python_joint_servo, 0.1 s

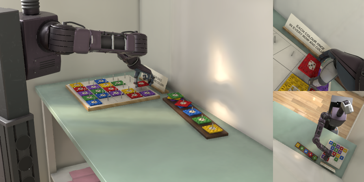R joints 79 16 -105 77 44 -69 99, 602 -28 50, 2 4 -100, 94 -34 0, 55, tips 13 5 104, 20 72 105, 5 73 105, -8 35 50, -18 34 45. Torso joints 673. Base. Camera -774 -1384 717, 66 67 -34, 71 -70 -1
arm.servo_j([1.382, 0.274, -1.835, 1.338, 0.763, -1.196, 1.726])
arm.gripper.move(0.055)
arm.move_thumb(0.013, 0.005, 0.104)
arm.move_index(0.020, 0.072, 0.105)
arm.move_middle(0.005, 0.073, 0.105)
arm.move_ring(-0.008, 0.035, 0.050)
arm.move_little(-0.018, 0.034, 0.045)
torso.move(0.673)
base.move(0.000, 0.000, 0.000)

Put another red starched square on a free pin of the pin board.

arm.servo_j([1.375, 0.271, -1.836, 1.330, 0.758, -1.191, 1.727])
arm.gripper.move(0.040)
arm.move_thumb(0.012, 0.012, 0.104)
arm.move_index(0.020, 0.070, 0.105)
arm.move_middle(0.005, 0.069, 0.105)
arm.move_ring(-0.008, 0.034, 0.050)
